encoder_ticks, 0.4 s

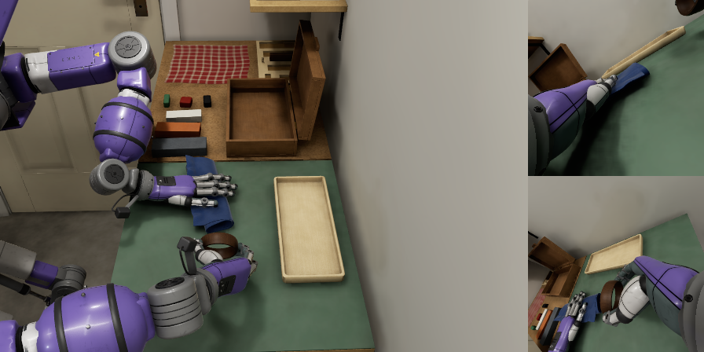R joints 122 61 -87 80 -41 54 -150, 600 -193 938, -26 89 -38, 92 11 -36, 65, tips 15 9 124, 21 88 125, 5 90 125, -12 84 122. L joints 135 15 -119 119 34 -95 130, 538 13 810, 38 5 -92, -89 -24 -38, 29, tips 55 -104 74, 27 -143 97, 4 -153 102, -19 -148 91. Torso joints 281. Base. Camera 649 -789 1634, 4 75 -66, 100 -4 2
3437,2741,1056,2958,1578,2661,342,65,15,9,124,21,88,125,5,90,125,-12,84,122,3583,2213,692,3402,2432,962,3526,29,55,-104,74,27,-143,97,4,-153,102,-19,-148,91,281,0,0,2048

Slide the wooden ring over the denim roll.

3437,2741,1056,2957,1578,2662,342,50,17,24,123,21,78,125,5,86,125,-12,84,122,3589,2242,700,3338,2426,1033,3464,29,55,-104,75,27,-144,97,4,-152,103,-18,-145,97,281,0,0,2048
